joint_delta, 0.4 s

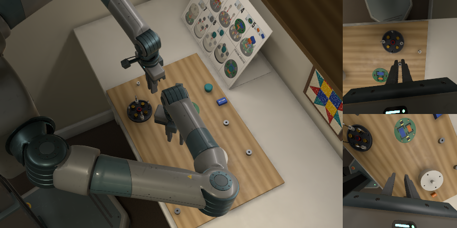R joints 77 48 -94 123 -105 83 41, 484 -222 88, 0 0 -100, 58 -82 0, 32. L joints 93 13 -113 101 88 -67 -98, 546 -1 90, 1 0 -100, 10 99 0, 11. Torso joints 777. Base. Camera 34 -846 1534, 30 42 -86, 79 -61 -2

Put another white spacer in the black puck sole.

R495612515462517478547500 L509500483658443504561498 B500500500
